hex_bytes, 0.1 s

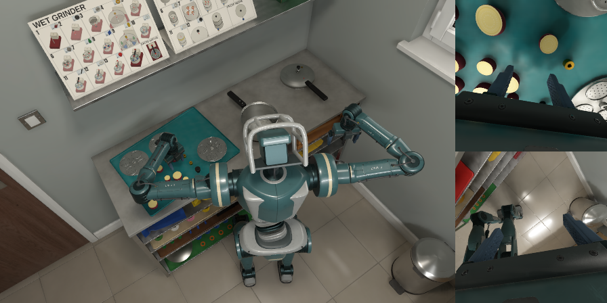R 447 1304 921, 0 100 0, 100 0 7, 110. L -369 1451 927, 0 100 -1, 69 0 72, 62. Base. Camera 1498, -6 82 56, 100 7 0

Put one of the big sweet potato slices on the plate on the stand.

8008008008008008000008008008008008008006EA800800800
